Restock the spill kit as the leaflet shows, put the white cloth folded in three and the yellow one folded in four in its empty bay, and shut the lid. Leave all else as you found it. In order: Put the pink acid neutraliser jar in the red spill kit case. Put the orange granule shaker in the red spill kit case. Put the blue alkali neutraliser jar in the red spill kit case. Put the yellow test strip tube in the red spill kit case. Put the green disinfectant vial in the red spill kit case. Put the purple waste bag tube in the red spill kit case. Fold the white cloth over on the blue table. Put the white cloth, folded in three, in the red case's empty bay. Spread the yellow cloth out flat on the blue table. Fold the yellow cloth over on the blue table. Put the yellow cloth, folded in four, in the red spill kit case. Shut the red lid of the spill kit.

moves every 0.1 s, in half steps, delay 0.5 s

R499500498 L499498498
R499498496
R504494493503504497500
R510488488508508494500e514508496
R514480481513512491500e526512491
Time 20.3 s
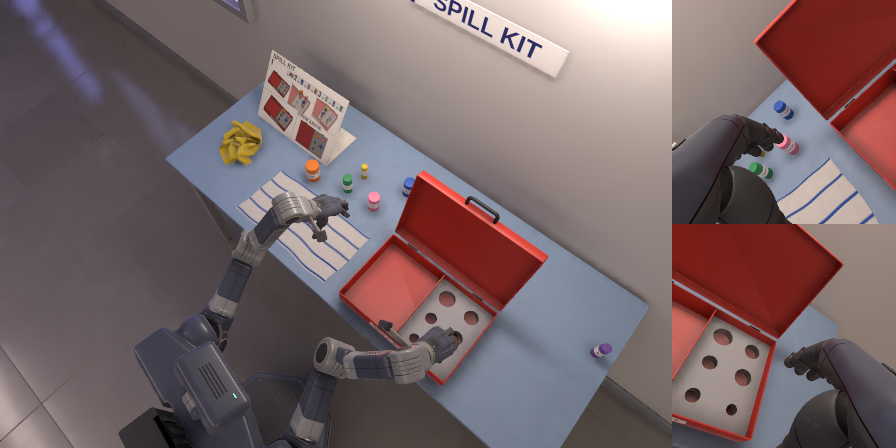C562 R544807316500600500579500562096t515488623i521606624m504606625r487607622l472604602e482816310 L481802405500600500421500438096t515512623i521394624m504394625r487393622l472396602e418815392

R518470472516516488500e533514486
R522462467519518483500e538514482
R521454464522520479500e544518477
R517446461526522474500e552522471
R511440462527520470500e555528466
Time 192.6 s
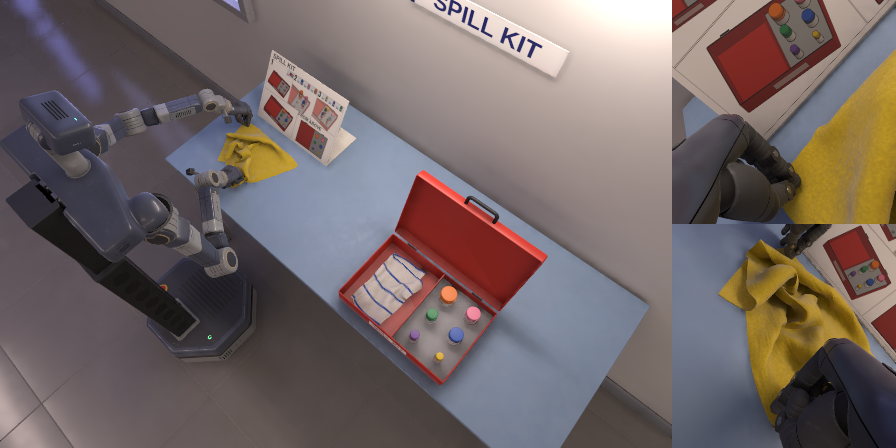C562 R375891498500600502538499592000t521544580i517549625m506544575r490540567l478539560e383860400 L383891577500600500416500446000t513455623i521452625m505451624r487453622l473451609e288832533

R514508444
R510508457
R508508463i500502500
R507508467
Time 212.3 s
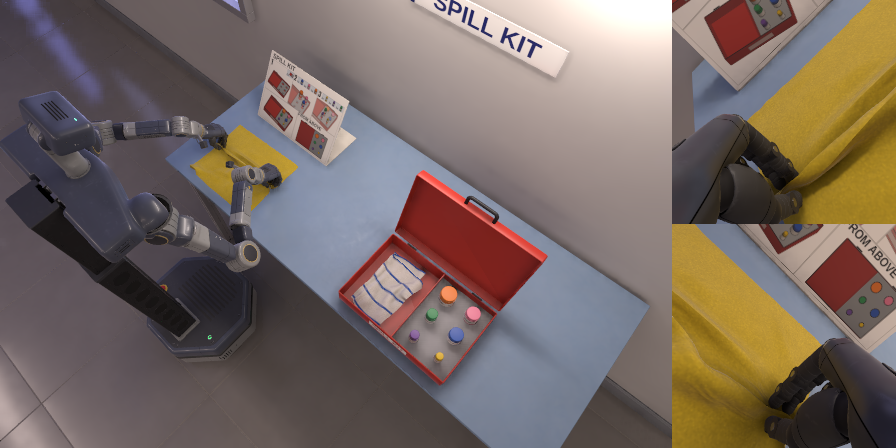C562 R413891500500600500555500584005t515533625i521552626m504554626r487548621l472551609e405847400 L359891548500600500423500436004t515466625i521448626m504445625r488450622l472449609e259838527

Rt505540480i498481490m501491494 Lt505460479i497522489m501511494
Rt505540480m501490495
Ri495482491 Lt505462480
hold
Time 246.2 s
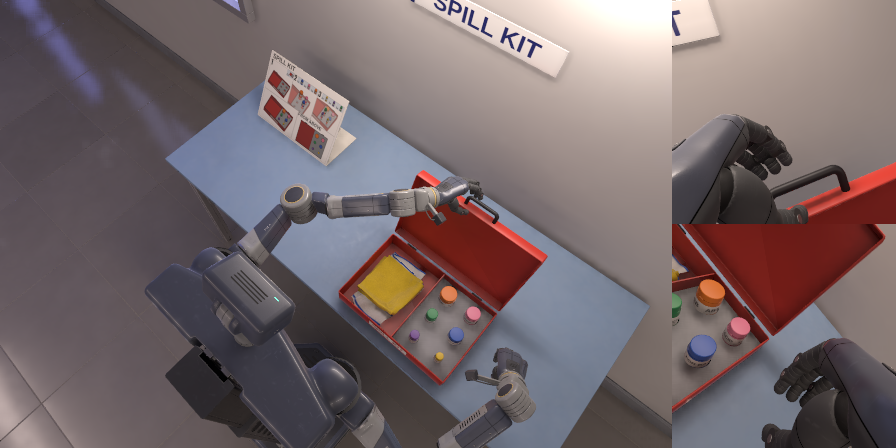C562 R595834306500600500539501592030t515524624i521569626m504570625r487570622l473572610e533814237 L585788413565576496439549438040t515481624i521425625m504426625r488425622l472424609e459784411

hold
L496500499
hold
hold
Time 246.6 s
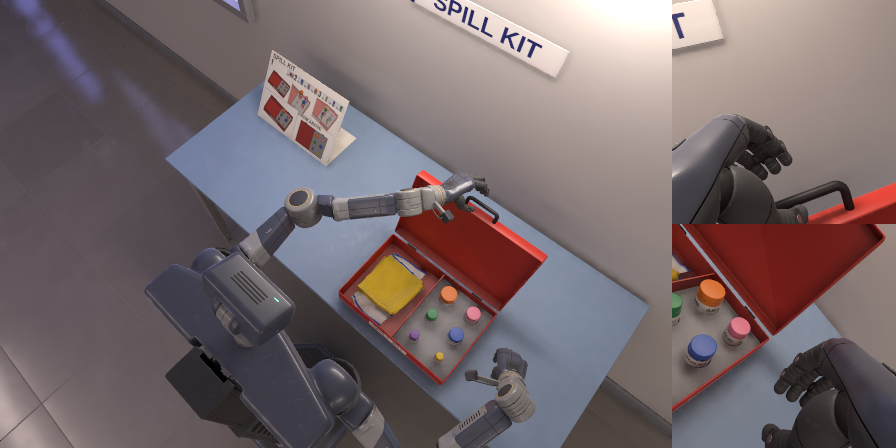C562 R595834306500600500539500592030t515524624i521569626m504570625r487570622l473572610e533814237 L586787414566575497441550437040t515481624i521425625m504426625r488425622l472424609e461783410

hold
hold
L504514499
L512526501
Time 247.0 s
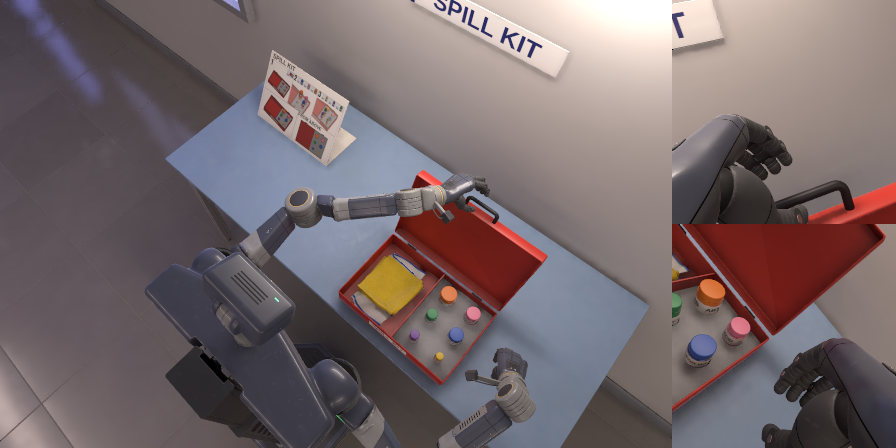C562 R595834306500600500539500592030t515524624i521569626m504570625r487570622l473572610e533814237 L587787414566575497440550437040t515481624i521425625m504426625r488425622l472424609e461784409

L516528501
L516524501
L513522499
L513518499
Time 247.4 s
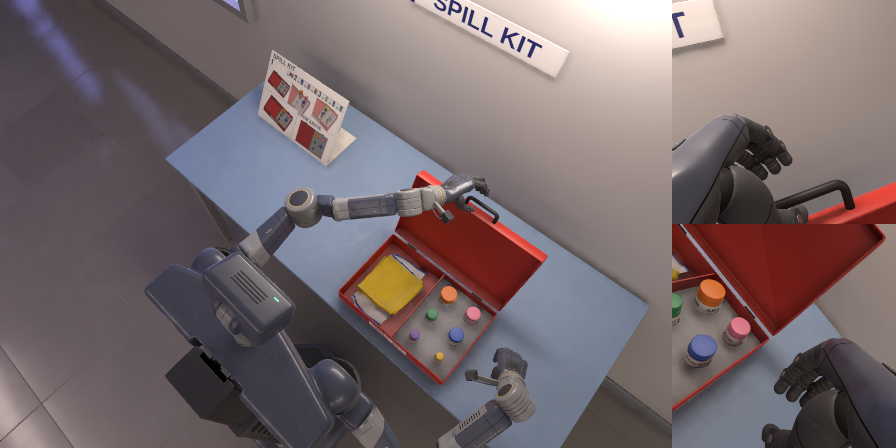C562 R595834306500600500539500592030t515524624i521569626m504570625r487570622l473572610e533814237 L587787414566575497441550437040t515481624i521425625m504426625r488425622l472424609e461784410

L513518498
L511516497
L504510499
hold
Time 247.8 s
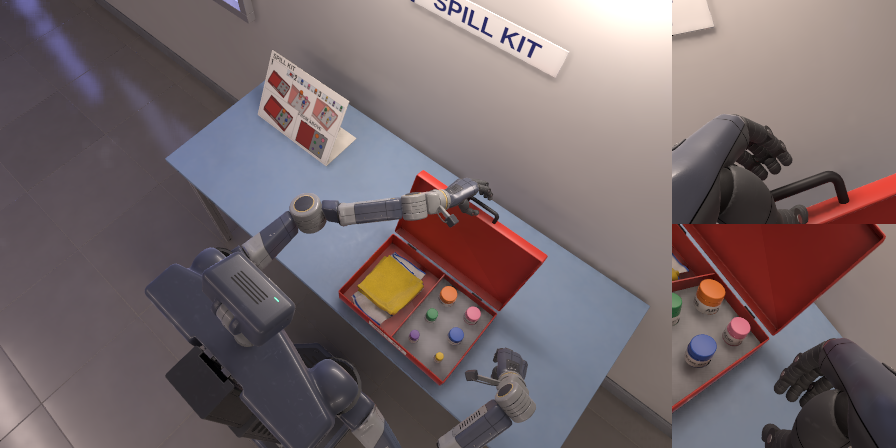C562 R595834306500600500539501592030t515524624i521569626m504570625r487570622l473572610e533814237 L591794415566575497440550437040t515481624i521425625m504426625r488425622l472424609e464786406

hold
Lt499497500i500503500m500504500r500505500l500503500
Lt499496500i500504500m500505500l500504500
Lt499496500i500504500m500505500r500505500l500504500
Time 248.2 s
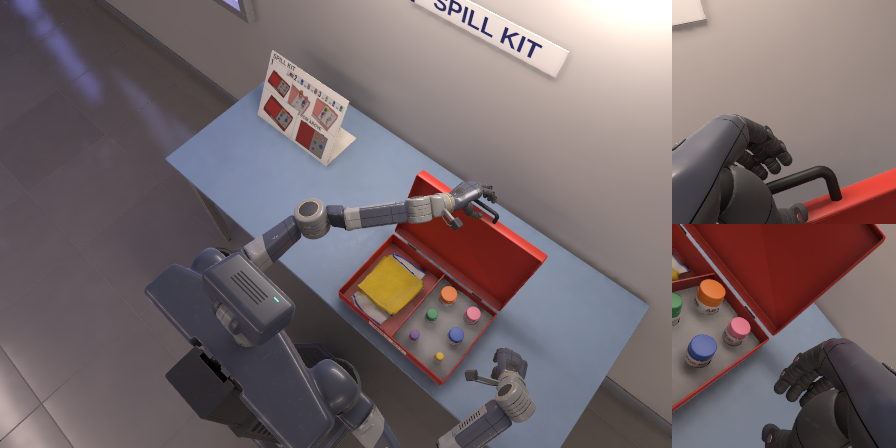C562 R595834306500600500539500592030t515524624i521569626m504570625r487570622l473572610e533814237 L595798414566575497440550437039t515479624i521425625m504426625r488425622l472424609e467788403

Lt500497500i500504500m500505500r500506500l500504500
Lt500497500i500504500m500505500r500506500l500504500
Lt500497500i500504500m500505500r500506500l500505500
Lt500497500i500504500m500505500r500506500l500505500
L496498499t500497500i500504500m500505500r500506500l500506500
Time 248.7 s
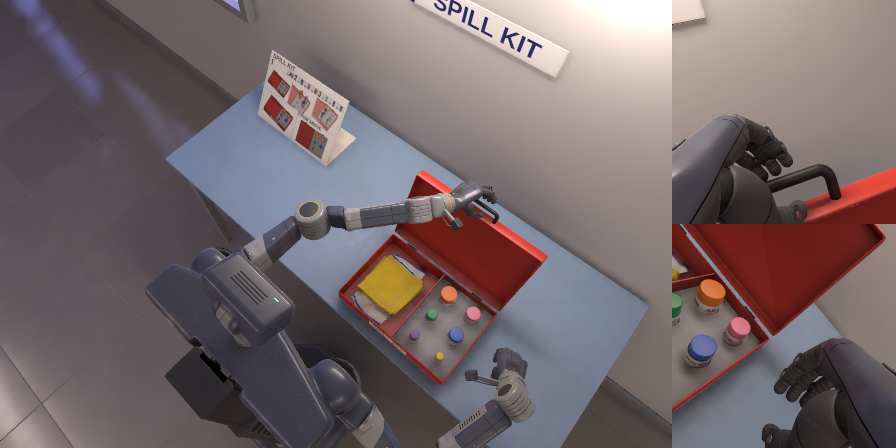C562 R595834306500600500539500592030t515524624i521569626m504570625r487570622l473572610e533814237 L595798414566575497440550437033t515476624i521428625m504429625r488429622l472426609e467788402

Lt500497500i500504500m500505500r500506500l500506500
Lt500497500i500504500m500505500r500506500l500506500
Lt500496500i500504500m500505500r500506500l500506500
Lt500496500i500504500m500505500r500505500l500506500
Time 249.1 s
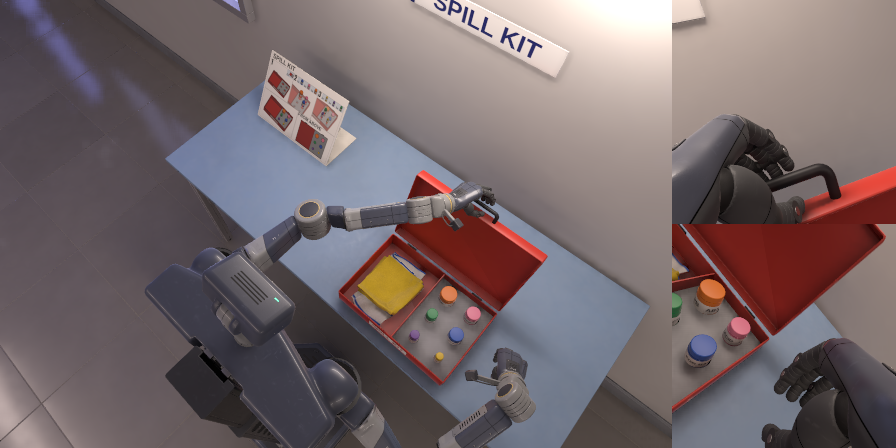C562 R595834306500600500539500592030t515524624i521569626m504570625r487570622l473572610e533814237 L595798414566575497440550437023t515472624i521433625m504436625r488437622l472432610e467788402

Lt500496500i500504500m500505500l501506500
Lt499496500i500504500m500505500
Lt499496500i500505500
Lt500496500i501500500
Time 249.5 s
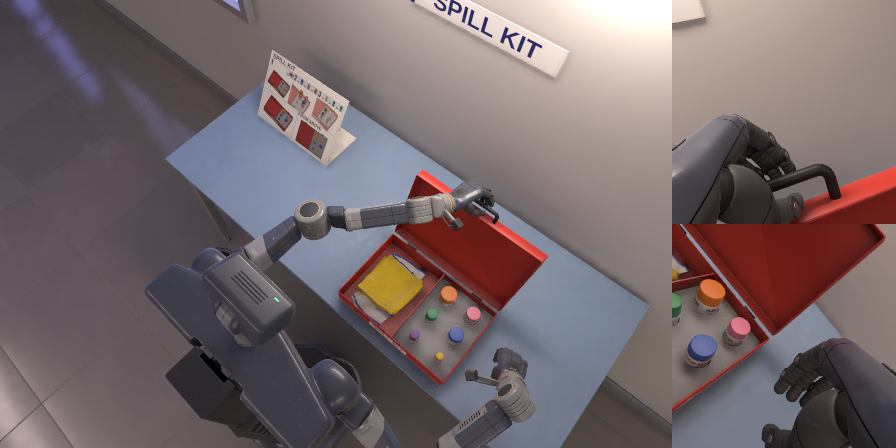C562 R595834306500600500539500592030t515524624i521569626m504570625r487570622l473572610e533814237 L595798414566575497441550437015t515469624i521438625m504441625r488444622l472439610e467788402

Lt500495500i500499500
Lt501495498i500504498m500502499r500504500l500504500
Lt501489496i499509497m500503498
Lt502489495i499510497m500503498
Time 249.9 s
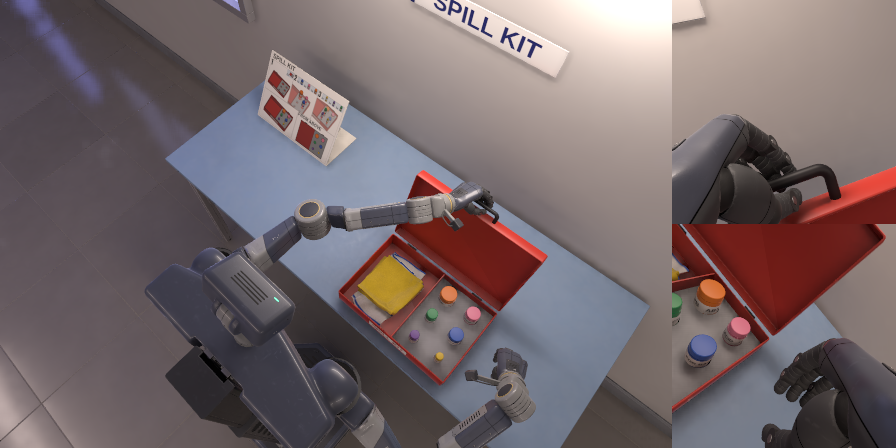C562 R595834306500600500539500592030t515524624i521569626m504570625r487570622l473572610e533814237 L595798414566575497441550437005t515464624i521442625m504448626r488448622l473446610e467788402

hold
Lt501489496m500502499
Lt501487495i500509497
L494494498
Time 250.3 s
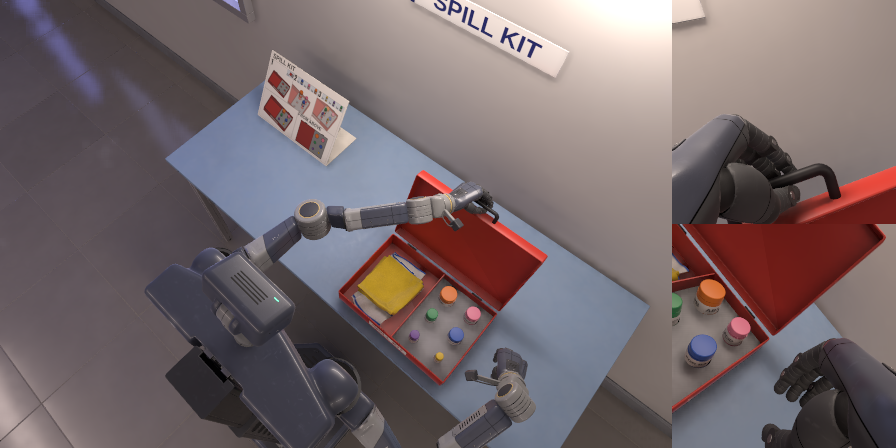C562 R595834306500600500539500592030t515524624i521569626m504570625r487570622l473572610e533814237 L595798414566575497441550437000t515461624i521443625m504450625r488450622l473449610e467788402

L492490500
Lt502486495m501502499
Lt502484494i499510496
Lt502481493i499511496m500503499
Lt503478491i499512495
L491490495t503474488i499514494m500504498
L478486483
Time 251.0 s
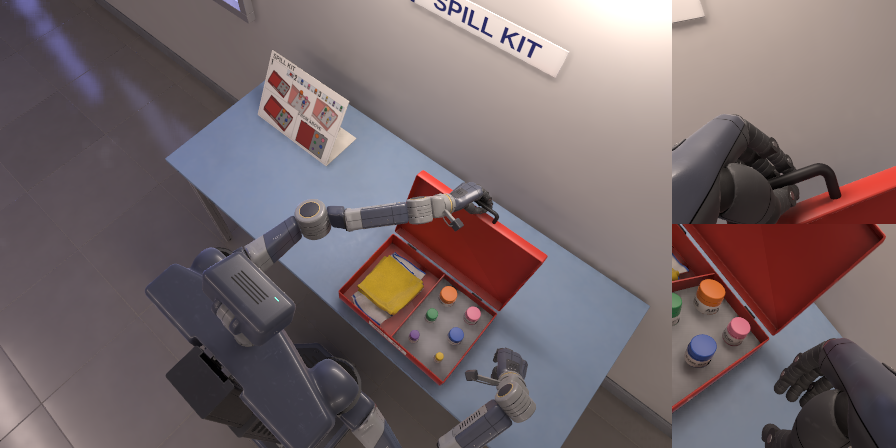C562 R595834306500600500539501592030t515524624i521569626m504570625r487570622l473572610e533814237 L595798414566575497440549437000t515460623i521445625m504452624r488452622l473450610e467788402

L464480467i498515494m501504498
L450476450e474494532
R494496498 L436472438e472494534
L428476432t504474488e468498532
L427482429e474500526
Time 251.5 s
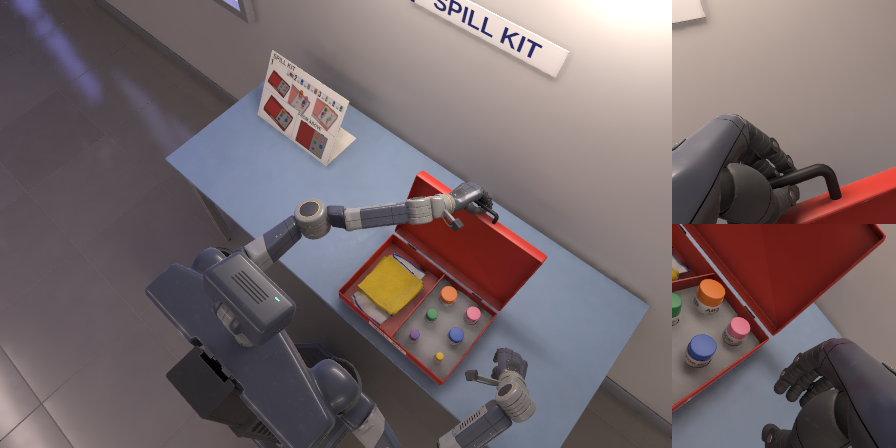C562 R595834306500600500539501592030t515524624i521569626m504570625r487570622l473572610e533814236 L594798414566575498441549437000t515460624i522446625m504454623r488452622l473450610e467788403

Re503496503 L425488429e479500521
L423492426e481498517
L423500426e488502511
L425504429e494504507
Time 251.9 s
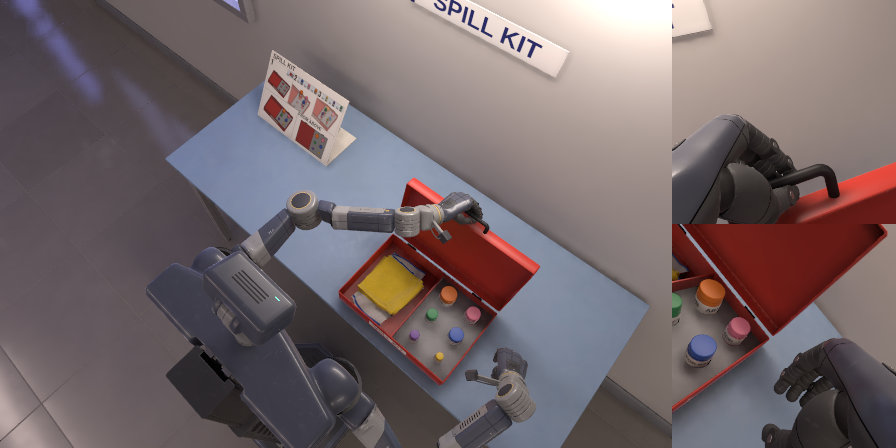C562 R595834306500600500539501592030t515524624i521569626m504570625r487570622l473572610e532814236 L584795402566575498441550437000t515460624i521446625m505454623r488452622l473450610e461788410

Re503500503 L425510429e498510501
L425516429500502500500i498513494e500512500
L426522431l500502499e506514493
L427528434i499513494e509518492
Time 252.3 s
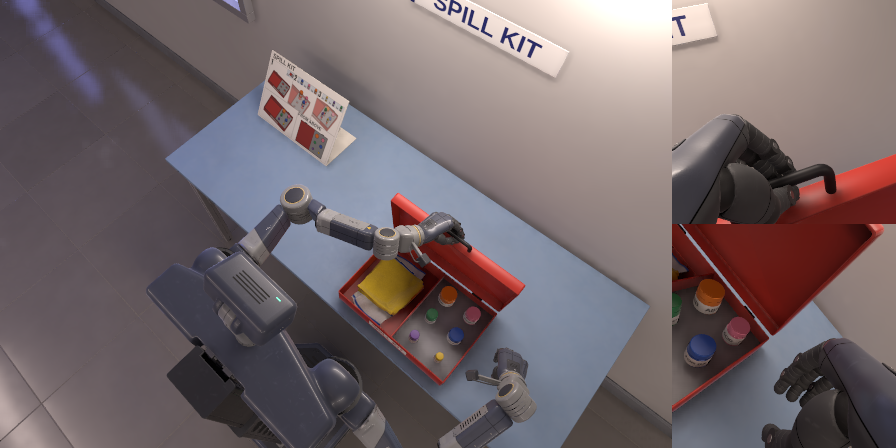C562 R595835306500600499539501592030t515524624i521569626m504570625r487570622l473572610e533814236 L569795387566575498441550437000t515460624i521447625m505454623r488452622l473450610e456789415

L429536434e515520483
L432546433e518524480
L435552436i500512495l499501500e519528478
L438556441l498501500e520532472
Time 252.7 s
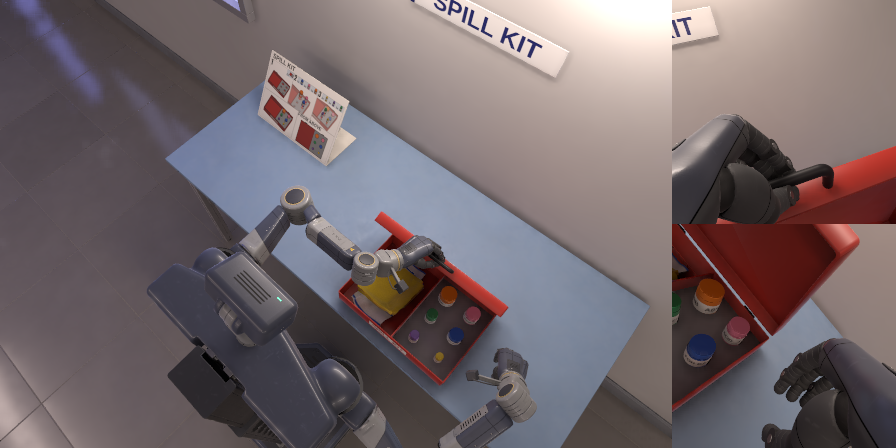C562 R595835306500600499539501592030t515524624i521569626m504570625r487570622l473572610e533814236 L555801371566575498441550437000t514460624i520447625m505455623r488453622l473450610e455792416

L439562443l497502500e518538472
L443568446e517542469
L446574449t505473488l496503499e516544467
L449578454i500511495l495503499e512548466
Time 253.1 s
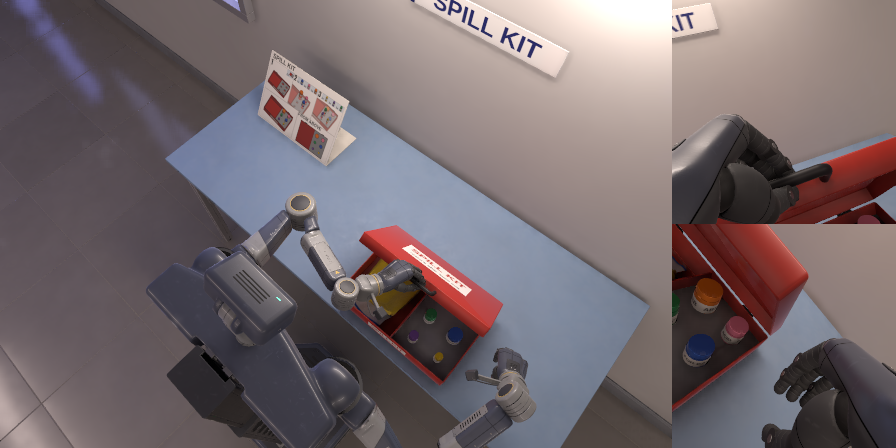C562 R595834306500600499539501592030t515524624i521569626m504570625r487570622l473572610e532813236 L542811358566575498441551437000t514461624i520447625m505454623r488453622l474450609e457796413

L453584460t506472487l494503499e507550467
L457586463l492503499e503554468
L463580471i499510496l491503499e499548473
L469572477l489503500e496542478
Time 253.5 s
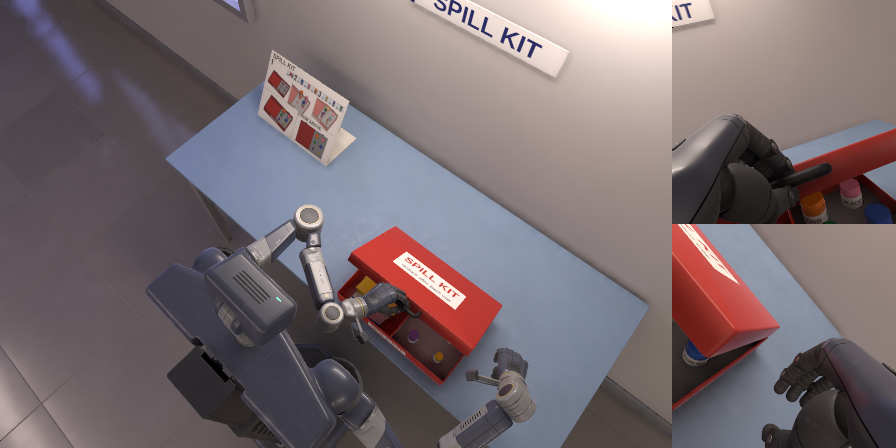C562 R595834306500600500539501592030t515524624i521569626m504570625r487570622l473572610e532813236 L532826347566575498440551438000t514461624i520447625m505455623r488453622l475448610e461804407

L476562483t507471486l487503500e495534482
L479552488r500501499e494528486
L480548490l486503499e491528489
L481546493t508470486l485503499e490526491
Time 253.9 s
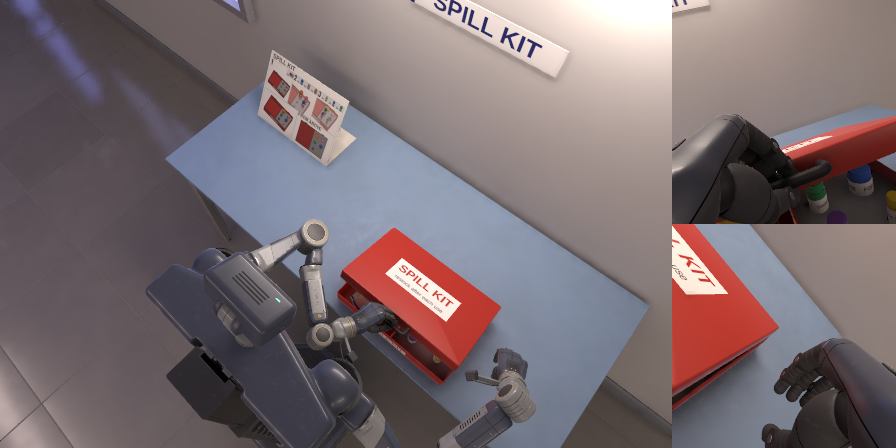C562 R595835306500600500539501592030t515524624i521569626m504570625r487570622l473572610e533814236 L524844339566575499440551439000t514462624i522447625m505455623r488452622l477447610e464814400

L483542493l483503499e490526491
L485538496t509470486l482502500e490524493
L486532498e491518495
L486528498l480502500e490516497
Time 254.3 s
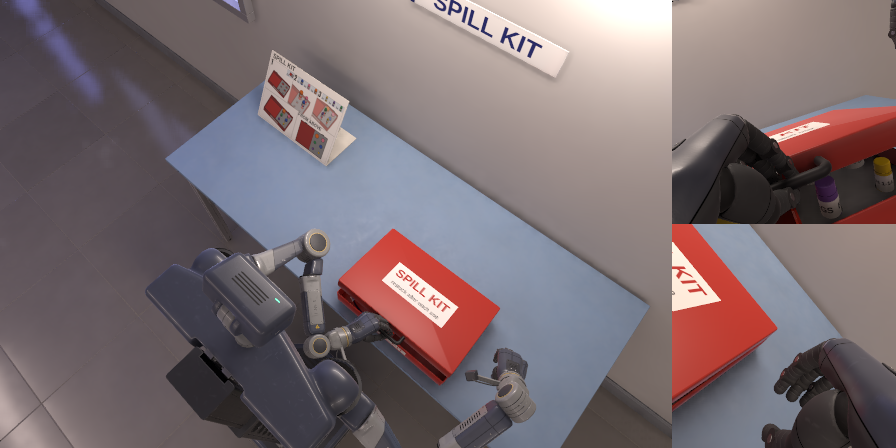C562 R595834306500600500539500592030t515524624i521569626m504570625r487570622l473572610e533814236 L521857336566575499440552439000t514463625i522447625m505455623r488452622l478446610e464820396

L488528499t510469486e490516497
L487528501l478502499e490516497
L487528501e490516497
L487528501t511469486l476502499e490516497
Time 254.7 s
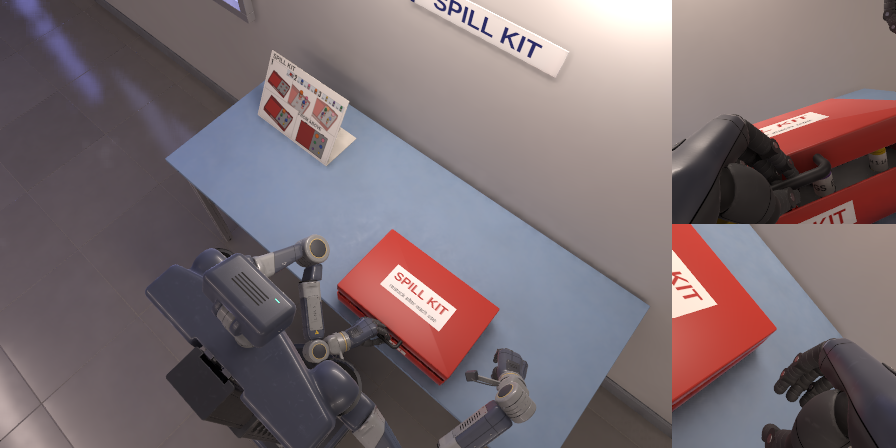C562 R595834306500600500539500592030t515524624i521569626m504570625r487570622l473572610e533814236 L520865334565576500440552439000t514463625i522446625m505455623r488451622l478445610e463825393

Ll475501499e492512500
hold
hold
L493522504t508479491i499509496m500503498r500502499l484502500
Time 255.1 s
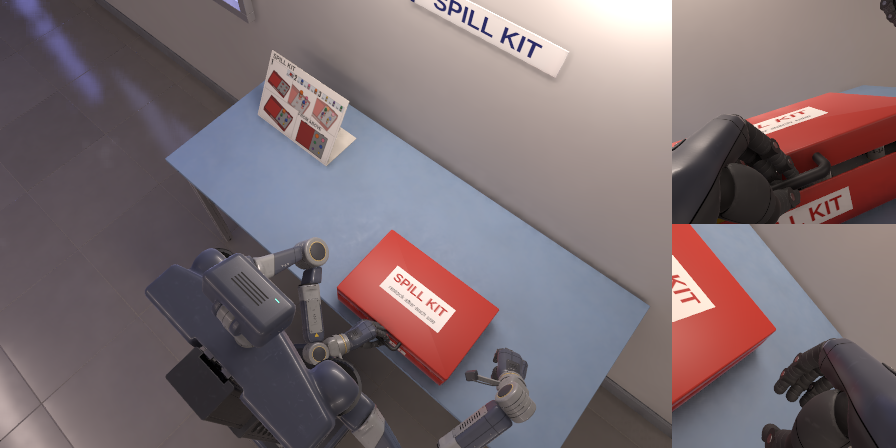C562 R595834306500600500539500592030t515524624i521569626m504570625r487570622l473572610e533814236 L520869334566576500440552439000t514463625i522446625m505455623r487451622l479444610e462826393

Lt502494498i500503499m500501499r500501500l497500500
Lt500501500i500499500m500499500r500499500l500499500
L493504504t500502500i500498500m500498500r500497500l499496500
Lt500503500i500497500m500496500r500496500l501496500
Lt501503500i500496500m500494500r500493501l500494500
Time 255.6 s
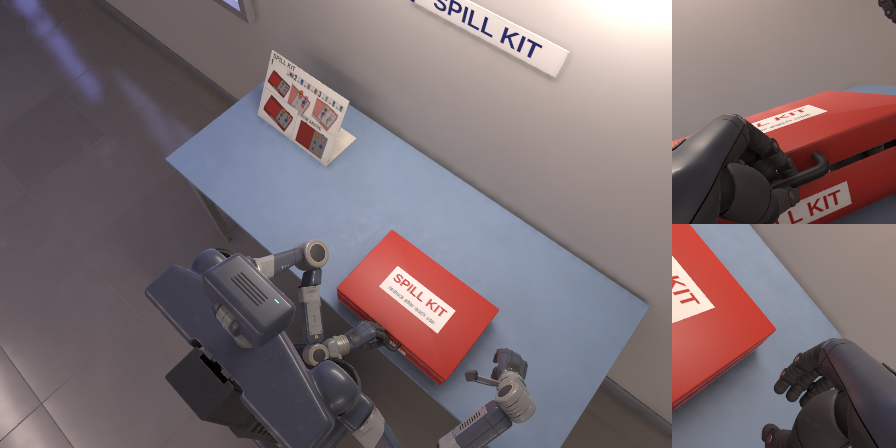C562 R595834306500600500539500592030t515524624i521569626m504570625r487570622l473572610e533814237 L520870334565576500440552439000t514462624i522445626m505454624r487450622l478443610e462827392

Lt501509500i500490500m500486501r499482502l498488498
Lt501507500i499493500m500486501r499487500l495488498
Lt501503500m500487501r499486500l498491498
Lm500490501r500490499l497495499
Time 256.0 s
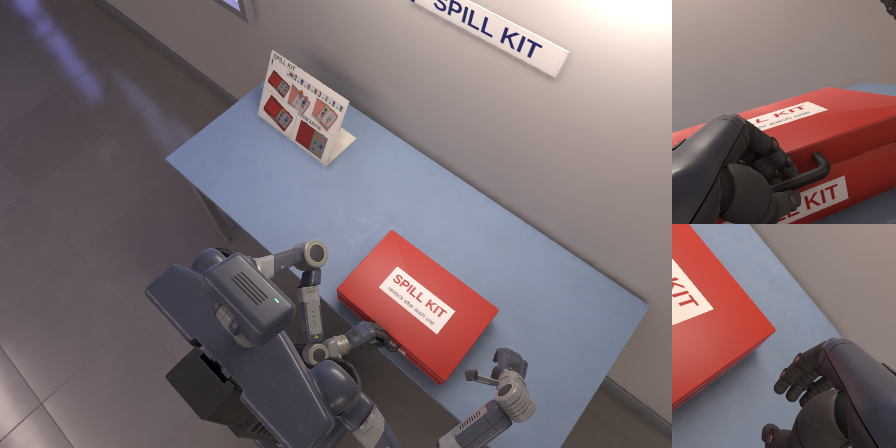C562 R595834306500600500539501592030t515524624i521569626m504570625r487570622l473572610e533814237 L519872334566575497440550437005t514466625i522443626m504451624r488448622l477441610e461828392

Lm499491502r500490500
Lm499491502r499490501
L502500513m499491502r499490502l497499500
L494488515r499490502l496500500
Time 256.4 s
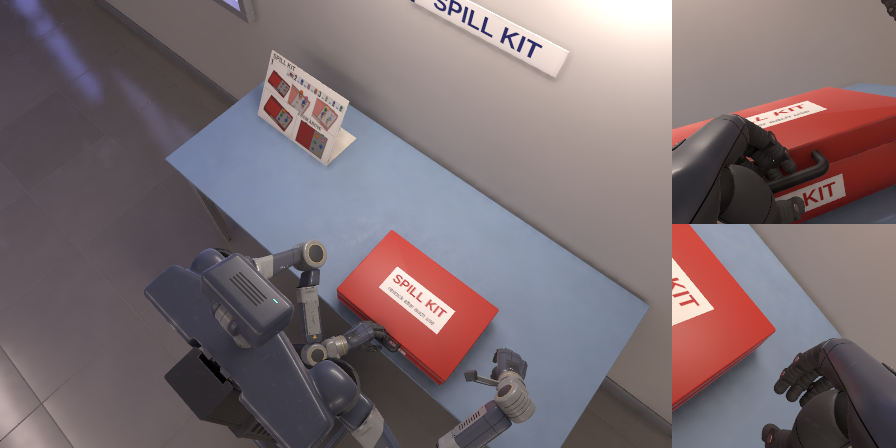C562 R595834306500600500539500592030t515524624i521569626m504570625r487570622l473572610e533814237 L518872333566575496440550437021t515473625i522435626m505440624r488440621l474430609e461829392

L483476516r499490502l496500501
L477472516m499493502r499490502l497501501e501486513
L473472513t500505500i500495500m500496501r499487501l501499501e500486515
L473466521t500513500i500487500m500492500r500485500l501492501e495482526
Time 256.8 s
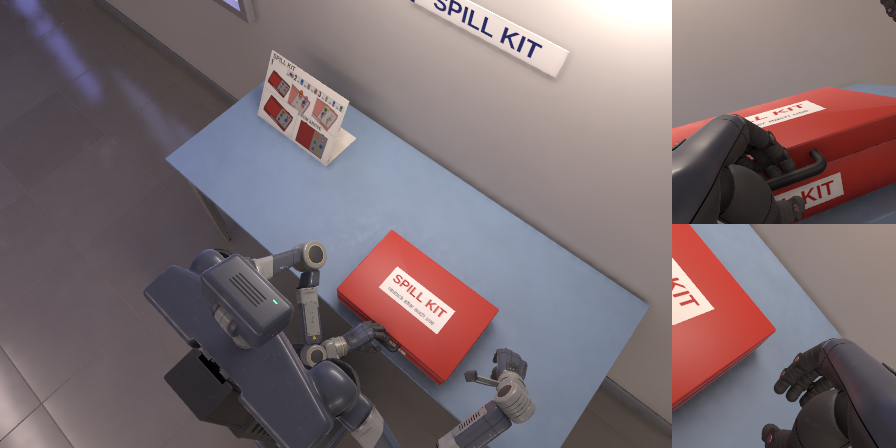C562 R595834306500600500539500592030t515524624i521569626m504570625r487570622l473572610e533814237 L518873332566575496440550437022t515472625i521434626m504436624r488437620l473427608e461829392

L476458535t500515500i500485500m501490499l501489501e489474538
L480454548r501496500l502491500e482468549
L482454555r500501500e476462556
L484452558m500499500e472456556
